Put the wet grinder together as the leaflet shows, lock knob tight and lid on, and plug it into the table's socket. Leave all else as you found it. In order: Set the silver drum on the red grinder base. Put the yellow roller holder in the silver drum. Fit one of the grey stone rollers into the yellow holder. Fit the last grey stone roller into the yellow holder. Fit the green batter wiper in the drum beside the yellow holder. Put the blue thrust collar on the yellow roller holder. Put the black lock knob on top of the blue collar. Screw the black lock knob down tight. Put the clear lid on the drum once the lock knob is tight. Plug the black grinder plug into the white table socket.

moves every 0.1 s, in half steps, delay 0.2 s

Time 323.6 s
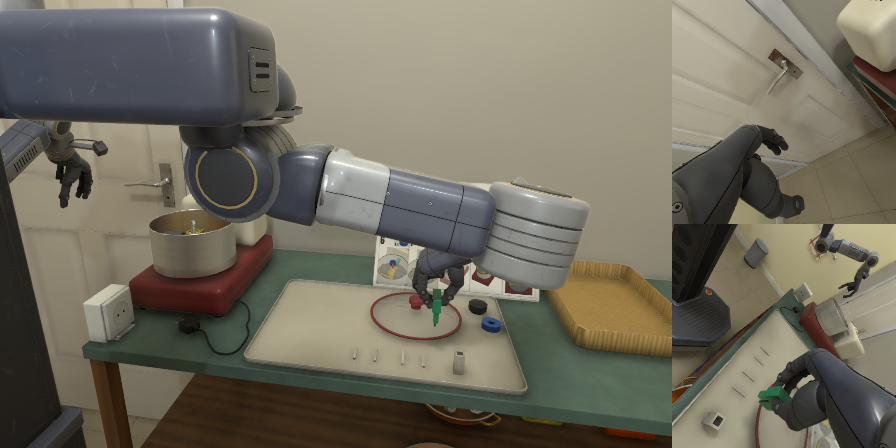C519 R548597435504597525401500515009t515532624i524556625m506556625r490541558l478540552e549535350 L337574514473596499504500400067t515494625i524412626m507412626r490460566l479461560e327565426

R411470552e508490540
R411470552503498500500e508486550
R411470552503496500500r500501499e508484555
R413470553e505484565
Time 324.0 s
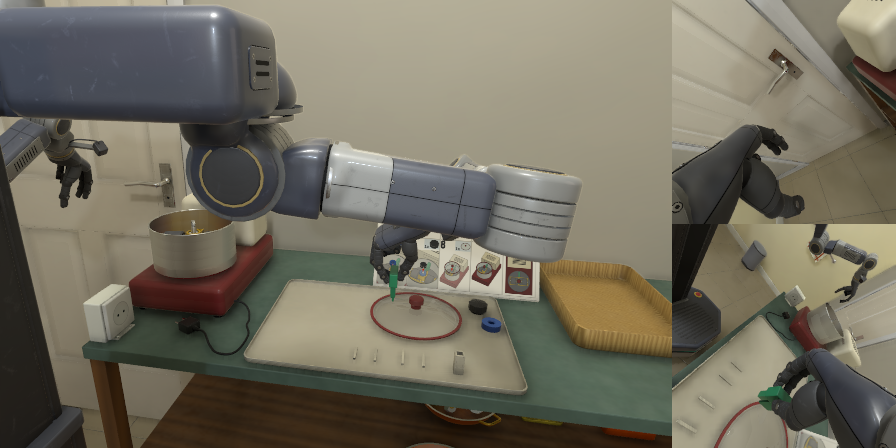C519 R525590449504597526401500512009t515532624i524556625m506556625r490542557l478541551e552530360 L337574514472596499504500400067t515494625i524412626m507412626r490460566l479461560e327565426

R412470555502498501500e502486570
R413470553502498501500e499484570
R412470550502496501500e493482579
R411470552e489478581
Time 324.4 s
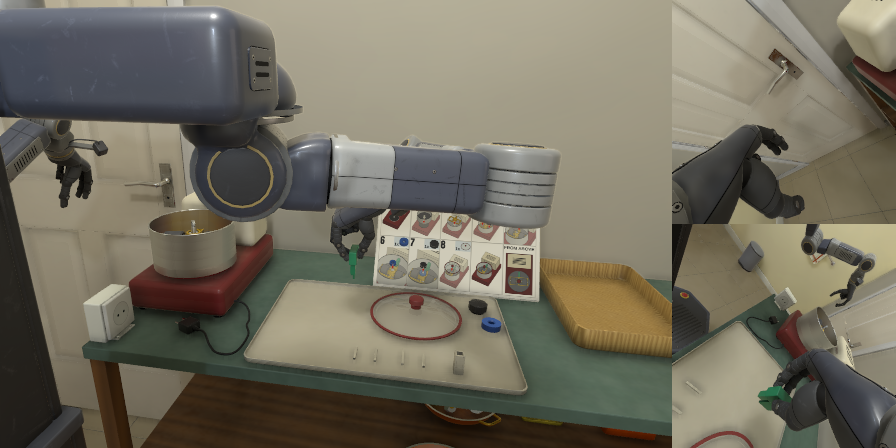C519 R508584459503596526401500510009t515532624i524556625m506556625r490542556l478541551e552527371 L337574514473596499504500400067t515494625i524412626m507412626r490460566l479461560e327565426

R413470553503498500500e483480586
R413470553502496501500e476484586
R413468553502496501500e469478584
R412470550e464480585
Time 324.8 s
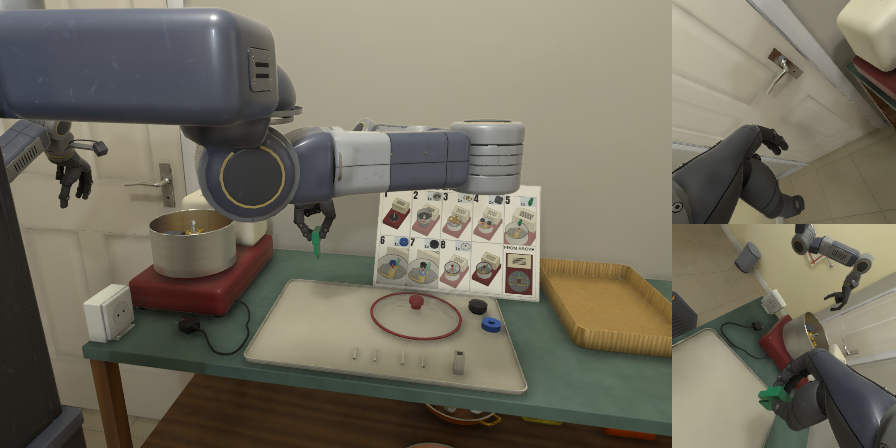C519 R486577473502596527400500508009t515532624i524556625m506556625r490542556l478541551e548521393 L336574514473596499504500400067t515494625i524412626m507412626r490460566l479461560e327564426

R414470552501498498500e457480580
R414470552503496500500e449480582
R412472550e445490576
R413468553502498501500e435484577
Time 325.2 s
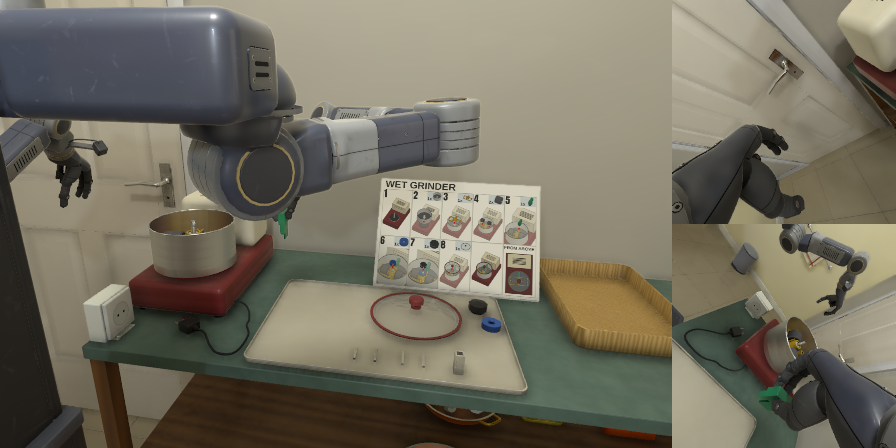C519 R469572483502596527400501506009t515532624i524556625m506556625r490542556l478541551e541517407 L336574514473596499504500400067t515494625i524412626m507412626r490460566l479461560e327564426

R414472552e428486574
R414470552502496501500e425492567
R414468552e420496563
R414472552503498500500e411492559
